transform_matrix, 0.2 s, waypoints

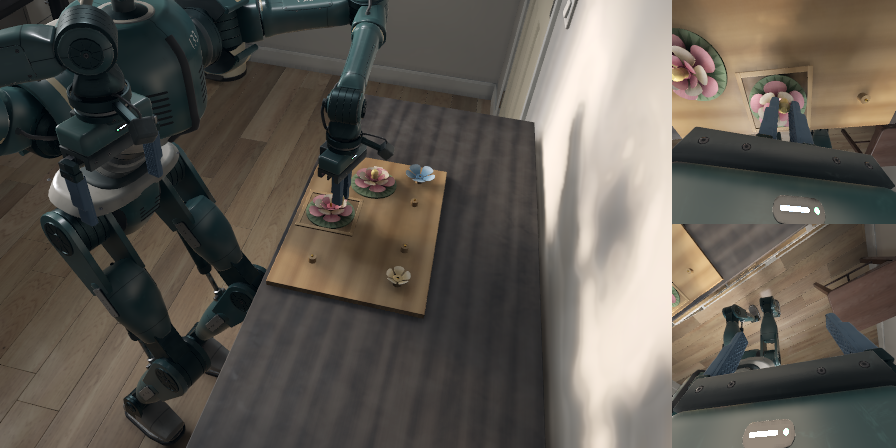R 293 -296 332, 0 0 -100, 0 -100 0, 110. L 403 137 76, 2 0 -100, -4 -100 0, 15. Base. Camera 814 -706 832, -33 67 -67, 87 49 5
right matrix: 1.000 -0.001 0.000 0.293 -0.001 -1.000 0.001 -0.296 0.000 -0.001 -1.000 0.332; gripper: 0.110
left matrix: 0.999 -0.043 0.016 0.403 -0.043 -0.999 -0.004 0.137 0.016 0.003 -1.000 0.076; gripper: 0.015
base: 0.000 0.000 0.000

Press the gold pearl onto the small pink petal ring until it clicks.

right matrix: 1.000 -0.001 0.000 0.293 -0.001 -1.000 0.000 -0.296 0.000 0.000 -1.000 0.332
left matrix: 0.999 -0.042 0.009 0.382 -0.042 -0.999 -0.003 0.142 0.009 0.002 -1.000 0.071; gripper: 0.000
